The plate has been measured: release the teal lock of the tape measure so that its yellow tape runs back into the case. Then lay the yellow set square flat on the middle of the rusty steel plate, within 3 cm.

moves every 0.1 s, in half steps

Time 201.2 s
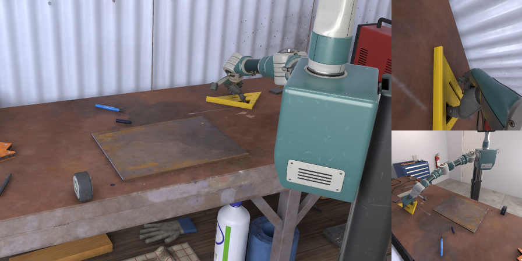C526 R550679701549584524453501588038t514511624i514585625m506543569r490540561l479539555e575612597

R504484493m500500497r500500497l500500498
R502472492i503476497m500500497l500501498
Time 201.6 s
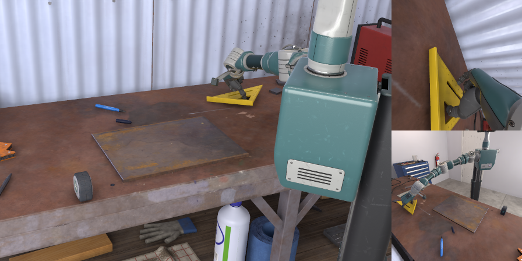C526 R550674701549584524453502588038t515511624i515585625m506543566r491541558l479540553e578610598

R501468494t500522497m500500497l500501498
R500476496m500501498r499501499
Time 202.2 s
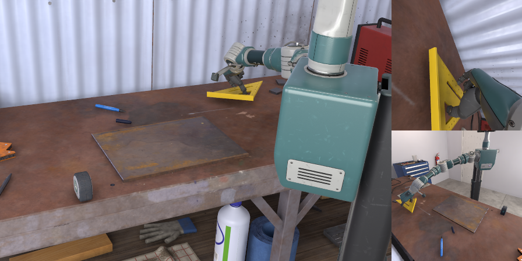C526 R550671701549584524453502588039t515511624i515585625m506545563r490542556l478542551e580608598

R501496491
R493492480500498500500
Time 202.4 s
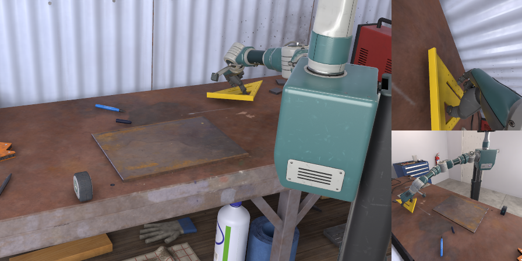C526 R550671700549584524453502588039t515511624i515585625m506545562r490542556l478542551e580607598

R485484466500496500500
R476478449500496500500
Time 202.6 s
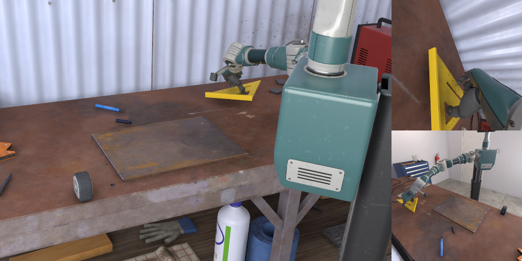C526 R548669697549584525452502588039t515511624i515585625m506545562r490542556l478542551e584606598

R469474434500494500500
R459470419500492500500
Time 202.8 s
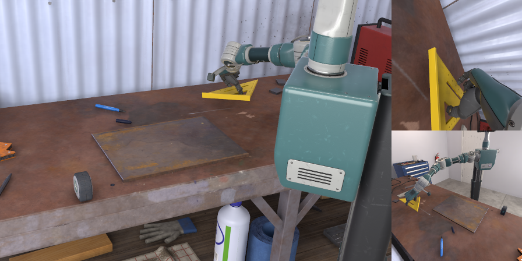C526 R544666689548584526450502586039t515511624i515585625m506545562r490542556l478542551e589602598

R453468410500492500500
R448472403499490502500
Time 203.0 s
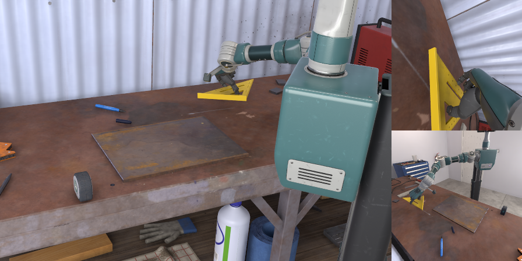C526 R539663680547584528447501585039t515511624i515585625m506545562r490542556l478542551e594599598

R446478402499490502500
R447486400497490501500
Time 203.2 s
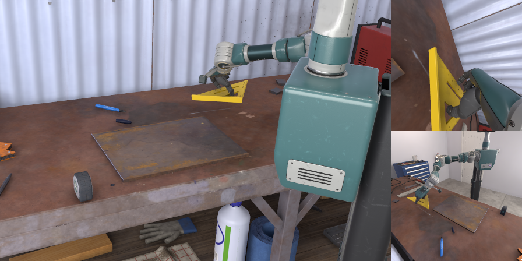C526 R533661670546584530444501583039t515511624i515585625m506545562r490542556l478542551e596596598

R445492399498490499500
R444498398498490499500
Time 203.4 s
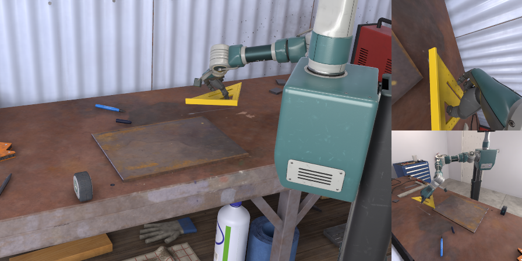C526 R528661660545584532440501580039t515511624i515585625m506545562r490542556l478542551e597596598

R444500398498490499500
R445502399500490500500
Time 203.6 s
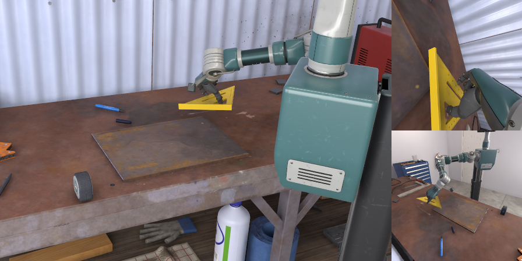C526 R522661649544584533438502578039t515511624i515585625m506545562r490542556l478542551e596597598

R445502399500490500500t502522497i501476497r500501499
R445502399497490501500
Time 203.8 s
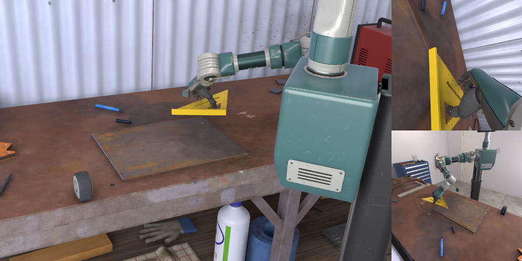C526 R516662639542584535435501576039t515511624i515585625m506545562r490543556l478542551e594599598

R447502400497490501500
R447502400500490500500
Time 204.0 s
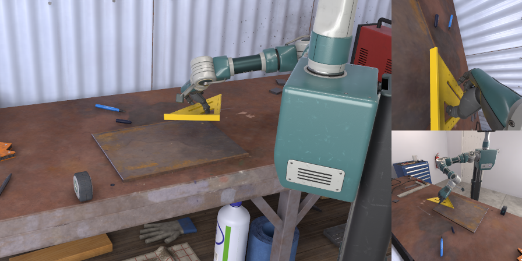C526 R510662629540584536432501573039t516510624i514584625m506545562r490543556l478542551e590602598

R445502399500490500500
R446502397498490499500
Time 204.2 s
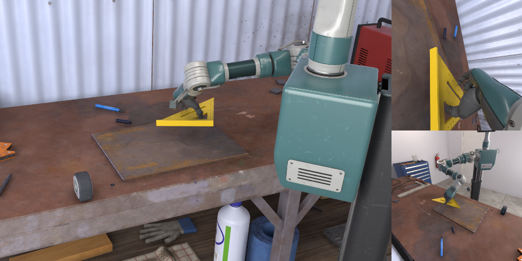C526 R504662619539584538429501571039t516510624i514584625m506545562r490543556l478542551e585606598

R447504400500490500500
R449504404500490500500
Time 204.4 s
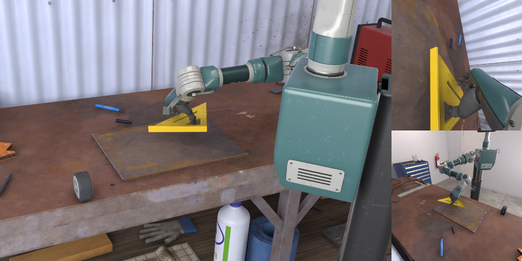C526 R499663608537584539427501568039t516510624i514584625m506545562r490543556l478542551e579610598

R453508410500492500500
R463518428500494500500
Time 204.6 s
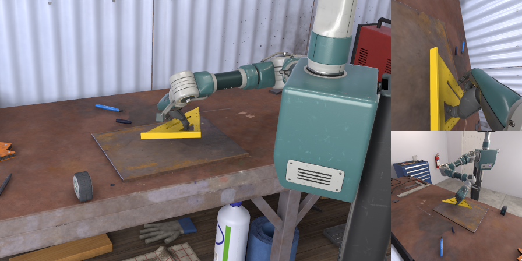C526 R494664600536584540425501566039t516510624i514584625m506545562r490543556l478542551e573615596

R474526446500494500500
R488530470
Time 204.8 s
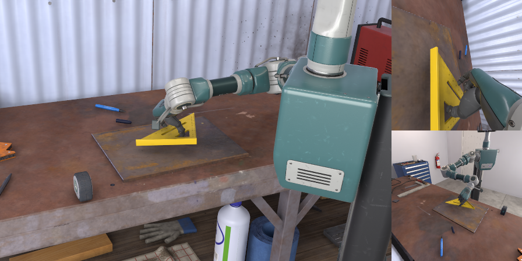C526 R491667595536584541423501564039t516510624i514584625m506545562r490543556l478542551e569618595

R495528488
R501516498t500522497
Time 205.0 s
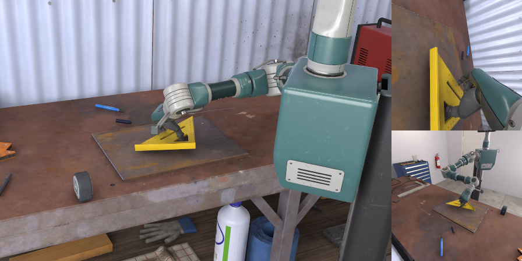C526 R491670595536584541423501564039t516510624i514584625m506545562r490543556l478542551e568620594

hold
R502498497
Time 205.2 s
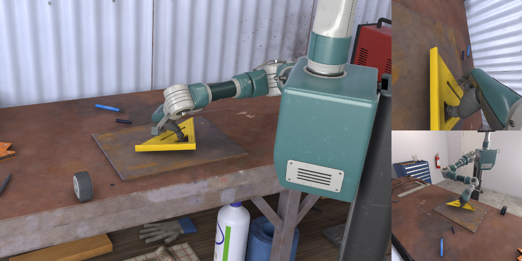C526 R491670595536584541423501564039t516510624i514584625m506545562r490543556l478542551e568620594

hold
hold
Rt499522497
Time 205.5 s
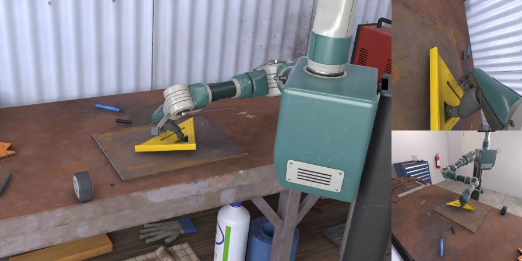C526 R491670594536584541423501564039t516510624i514584625m506545562r490543556l478542551e568620594

R502500501
hold
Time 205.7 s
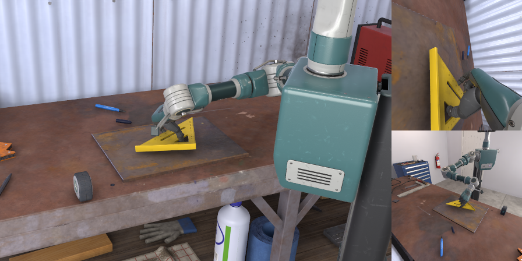C526 R491671595536584541423501564039t515510624i514584625m506545562r490543556l478542551e568620594

hold
hold
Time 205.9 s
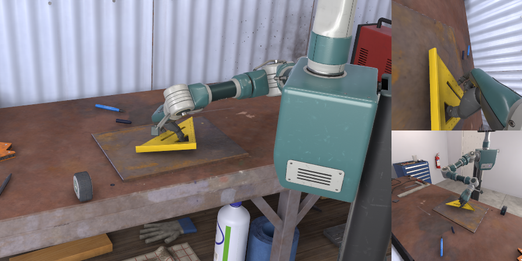C526 R491671595536584541423501564039t514510624i514584625m506545562r490543556l478542551e568620594

R501500498
R501504498
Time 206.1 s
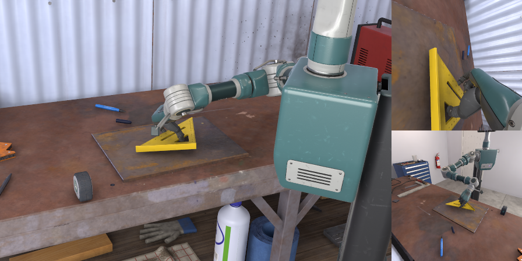C526 R491671595536584541423501564039t514510624i514584625m506545562r490543556l478542551e568620594

R502508497
R500508496
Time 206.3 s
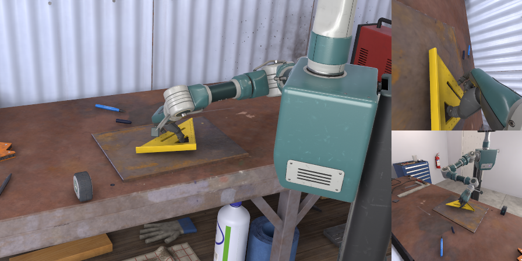C526 R491672595536584541423501564039t514510624i514584625m506545562r490543556l478542551e568620594

R500508496
R501510498
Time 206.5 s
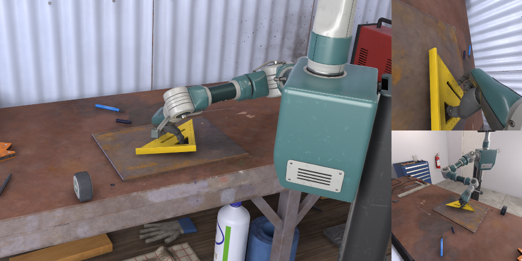C526 R491673595536584541423501564039t514510624i514584625m506545562r490543556l478542551e568621594

R501510498
R501510498
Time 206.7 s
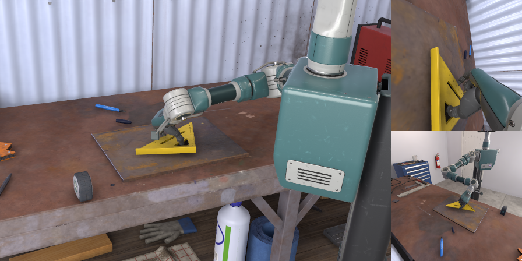C526 R491674595536584541423501564039t514510624i514584625m506545562r490543556l478542551e568621594

R502510497
R502510497
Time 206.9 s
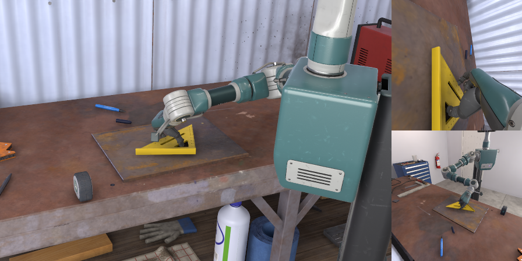C526 R491676595536584541423501564039t514510624i514584625m506545562r490543556l478542551e568622594

R502510497
R501510498
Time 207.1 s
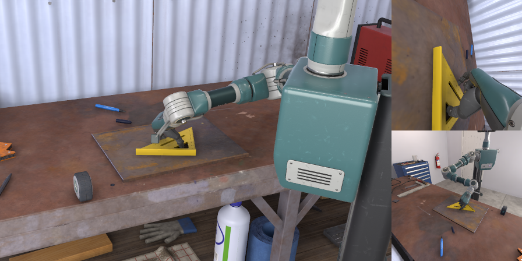C526 R491677595536584541423501564039t514510624i514584625m506545562r490543556l478542551e568622594

R501510498
R501498498
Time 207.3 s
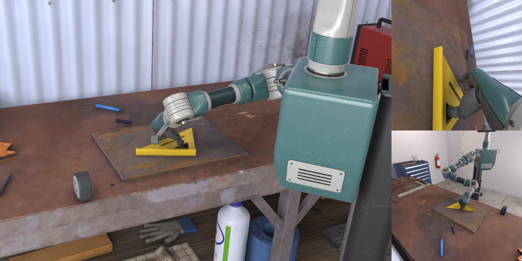C526 R491677595535584541423501564039t513510624i513584625m506545562r490543556l478542551e568622593

hold
hold
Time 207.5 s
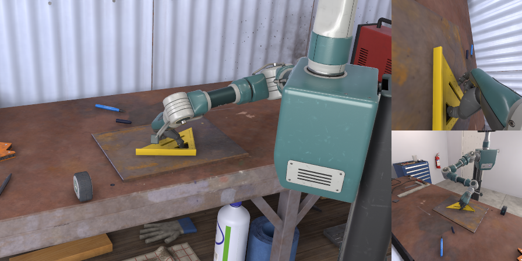C526 R491677595536584541423501564039t513510624i514584625m506545562r490543556l478542551e568622593

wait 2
R502498497
Rt501512499i502488499
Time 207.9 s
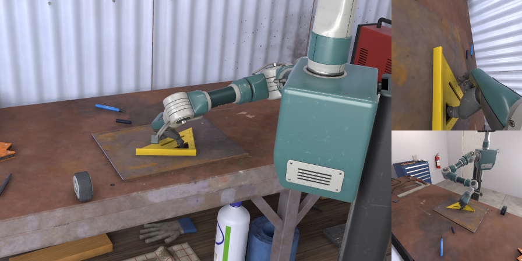C526 R491677595536584541423501564040t514509624i514584625m506545562r490543556l478542551e568622594

Rt499500500i499500500
Rt500499500i500501500
Rt500499500i500502500
Rt500498500i500502500
Rt500498500i500502500
Rt500496500i500504500m500499504r500498504l501498502
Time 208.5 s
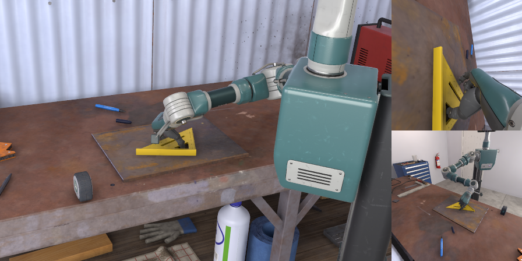C526 R491677595536584541423501564044t514507624i514587625m506545562r490543556l478542551e568622594

Rt501497500i501503500m500498507l500499503
Rm500499508r500498507l501498506
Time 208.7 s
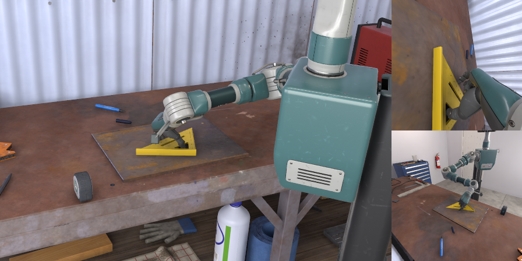C526 R491677595536584541423501564047t514504624i514590625m506544566r490541558l478541553e568622594

Rm500500507l500499504
R502488497m500500505r500500503
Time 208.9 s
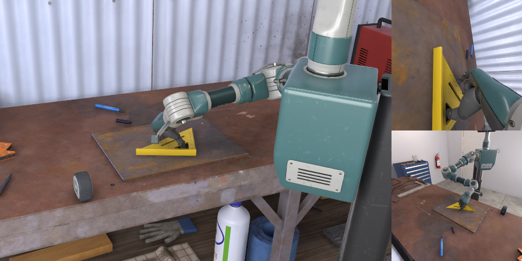C526 R491677595536584541423501564048t514504624i515590625m506544571r490541562l479540556e568622594

R502468497r500500502l500500502
R505444496t500498500i500501500r500500502
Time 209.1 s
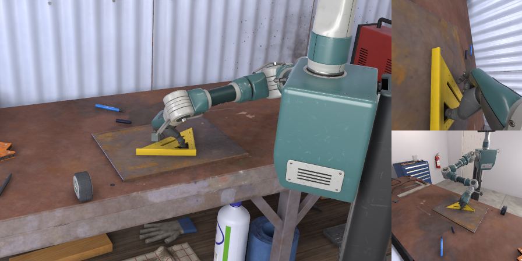C526 R491674595536584541423501564048t515504624i515590625m506543574r490541563l478540557e568621594

R507424492
R512414486t500495500i500504500r500500502l500500501
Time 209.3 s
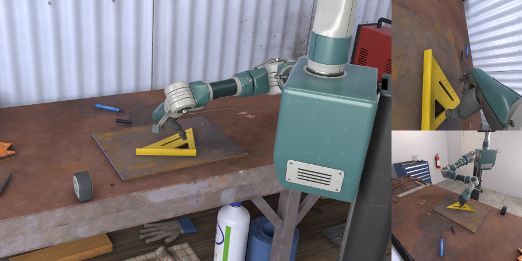C526 R492667594535584541423501564049t514503624i515591625m506543574r490541565l478540558e568618595

R518412481
R521422480t500496500i500504500
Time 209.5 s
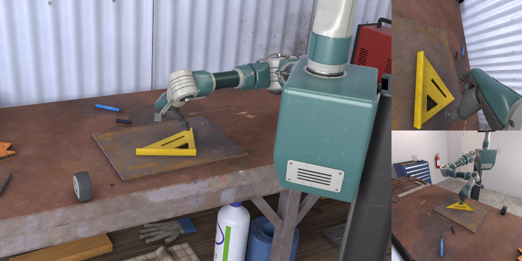C526 R493657593535584541423501564053t514500624i515594625m506543574r490541566l478540559e569615596

R517442482l501499501e502470508
R510466490e500472507
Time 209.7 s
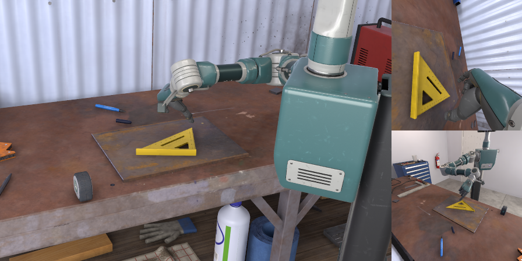C526 R495651591535584541423501564056t514498624i515595625m506543574r490541566l478539559e569612597

R503486495e500484504
R502496497e500498500
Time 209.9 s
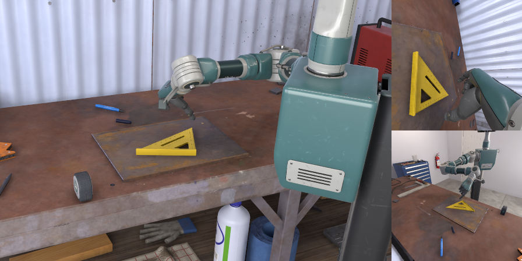C526 R496649591535584541423501564057t514498624i515596625m506543574r490541566l479539560e569610597

hold
hold
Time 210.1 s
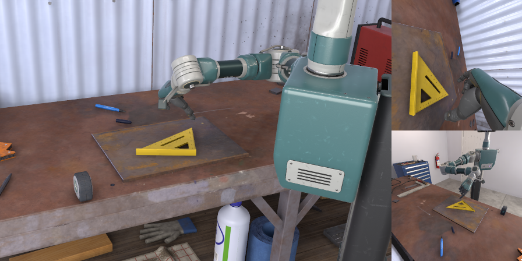C526 R496649591536584541423501564057t514498624i515596625m506543574r490541566l479539560e569611597

hold
hold
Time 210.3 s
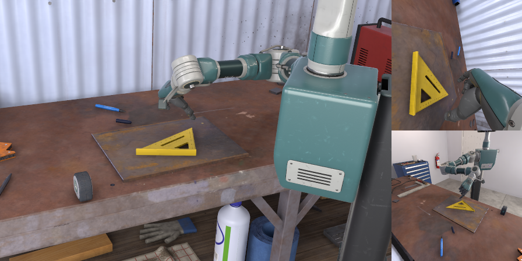C526 R496649591536584541423501564057t514498624i515596625m506543574r490541566l479539560e569611597

hold
hold
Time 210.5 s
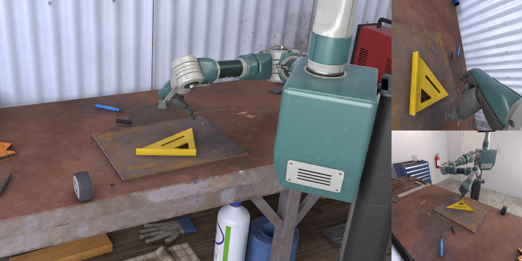C526 R496649591536584541423501564057t514498624i515596625m506543574r490541566l479539560e569611597

hold
hold
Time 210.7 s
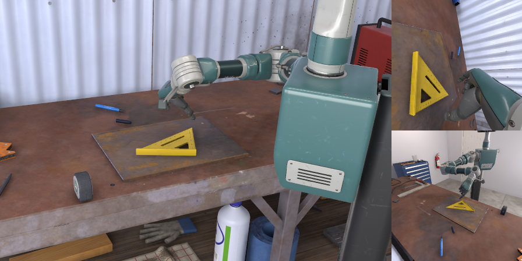C526 R496649591536584541423501564057t514498624i515596625m506543574r490541566l479539560e569611597

done
